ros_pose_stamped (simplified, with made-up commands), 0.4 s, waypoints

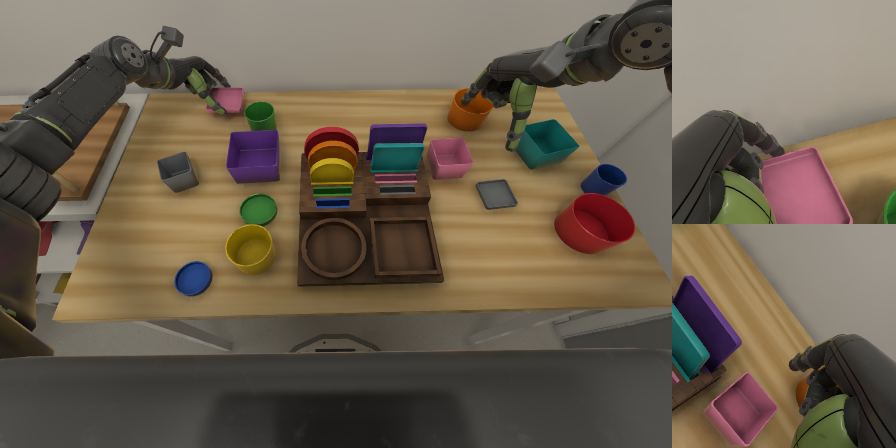R 472 -258 170, 0 0 -100, 92 39 0, 72, tips 15 -12 123, 15 106 124, 6 44 74, -10 41 66, -22 39 59. L 700 261 45, 5 -51 -86, -100 -6 -2, 51, tips 15 -1 125, 15 -91 126, 6 -44 63, -10 -41 57, -21 -40 52. Base. Head -1 61. Camera 90 -1 509, 49 -1 -87, -1 -100 0
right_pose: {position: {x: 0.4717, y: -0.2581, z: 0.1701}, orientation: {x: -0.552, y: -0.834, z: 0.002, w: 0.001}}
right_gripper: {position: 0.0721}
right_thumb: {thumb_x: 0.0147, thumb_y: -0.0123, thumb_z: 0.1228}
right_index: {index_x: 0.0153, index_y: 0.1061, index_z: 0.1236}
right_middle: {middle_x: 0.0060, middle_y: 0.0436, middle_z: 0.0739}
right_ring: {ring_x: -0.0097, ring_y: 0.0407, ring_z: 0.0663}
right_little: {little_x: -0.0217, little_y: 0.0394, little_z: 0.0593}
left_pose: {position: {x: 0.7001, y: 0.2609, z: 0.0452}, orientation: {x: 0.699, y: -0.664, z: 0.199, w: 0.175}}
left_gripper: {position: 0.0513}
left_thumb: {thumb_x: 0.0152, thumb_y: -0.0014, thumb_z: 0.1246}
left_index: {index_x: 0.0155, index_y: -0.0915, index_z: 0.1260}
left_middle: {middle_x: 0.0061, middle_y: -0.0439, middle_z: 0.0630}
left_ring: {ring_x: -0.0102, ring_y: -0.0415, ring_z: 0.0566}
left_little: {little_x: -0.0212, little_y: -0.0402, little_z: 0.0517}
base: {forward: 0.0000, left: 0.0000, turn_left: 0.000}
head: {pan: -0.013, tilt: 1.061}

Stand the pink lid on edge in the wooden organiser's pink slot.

right_pose: {position: {x: 0.4714, y: -0.2582, z: 0.1703}, orientation: {x: -0.552, y: -0.834, z: 0.001, w: 0.001}}
right_gripper: {position: 0.0726}
right_thumb: {thumb_x: 0.0148, thumb_y: -0.0123, thumb_z: 0.1229}
right_index: {index_x: 0.0153, index_y: 0.1067, index_z: 0.1237}
right_middle: {middle_x: 0.0060, middle_y: 0.0437, middle_z: 0.0739}
right_little: {little_x: -0.0215, little_y: 0.0394, little_z: 0.0594}
left_pose: {position: {x: 0.6567, y: 0.2074, z: 0.1311}, orientation: {x: 0.609, y: -0.784, z: 0.087, w: 0.087}}
left_gripper: {position: 0.0362}
left_thumb: {thumb_x: 0.0155, thumb_y: -0.0134, thumb_z: 0.1258}
left_index: {index_x: 0.0159, index_y: -0.0798, index_z: 0.1267}
left_middle: {middle_x: 0.0061, middle_y: -0.0447, middle_z: 0.0623}
left_ring: {ring_x: -0.0103, ring_y: -0.0437, ring_z: 0.0554}
left_little: {little_x: -0.0210, little_y: -0.0409, little_z: 0.0510}
base: {forward: -0.0001, left: -0.0001, turn_left: 0.000}
head: {pan: -0.011, tilt: 1.060}
